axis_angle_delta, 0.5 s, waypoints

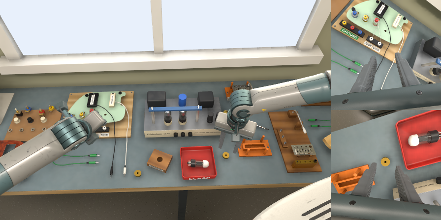R 542 -53 75, 0 0 -100, 39 92 0, 44. L 560 423 193, 61 0 -79, 52 -76 40, 44. Base. Camera 39 163 957, 61 2 -79, 0 -100 -3

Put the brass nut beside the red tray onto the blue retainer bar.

right position: -0.2 -0.1 -5.8; rotation: -0.01 0.02 -1.00 12.4; gripper: 4.1
left position: 0.0 0.0 0.0; rotation: 0.68 0.69 -0.22 0.1
base: 0.0 0.0 0.0
